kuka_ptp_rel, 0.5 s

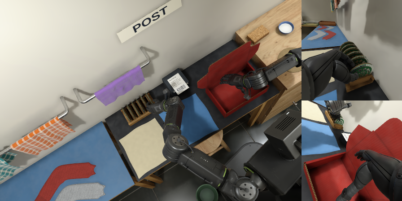R joints 75 60 -73 140 55 -81 63, 422 -151 163, 0 0 -100, 97 26 0, 81, tips 13 -25 95, 18 104 95, 3 104 96, -11 104 93, -24 100 76. L joints 100 18 -132 77 -133 65 -4, 706 186 93, 69 -16 -71, -23 -97 0, 18, tips 13 -24 104, 18 -55 105, 4 -55 105, -10 -55 102, -23 -57 92. Torso joints 659. Base. Camera 138 340 1502, 38 -10 -92, -67 -72 -19

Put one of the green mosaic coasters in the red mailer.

R: PTP_REL {A1 -0.22, A2 -0.03, A3 -0.18, A4 -0.07, A5 -0.35, A6 0.16, A7 0.03}
L: PTP_REL {A1 -3.17, A2 0.63, A3 3.80, A4 -2.29, A5 -2.51, A6 0.61, A7 -1.68}
L: GRIP(18.9)
SET_torso({t1 1.7})
